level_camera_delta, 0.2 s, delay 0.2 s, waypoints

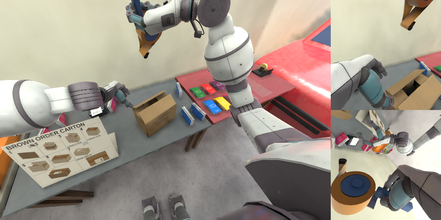R -95 90 524, -66 -15 74, -74 33 -59, 16, tips 22 38 154, 30 75 154, 6 75 154. L -201 437 423, 36 90 24, 40 8 -91, 69, tips 21 -13 153, 30 -103 154, 6 -103 154. Base. Head -14 52. Camera 769, 0 78 62, 100 0 0

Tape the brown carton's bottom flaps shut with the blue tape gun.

R499500500499500500484t492529489i499483493m500488495 L499500500500500500501t500500500i500500500m500500500 B542493683 E499500
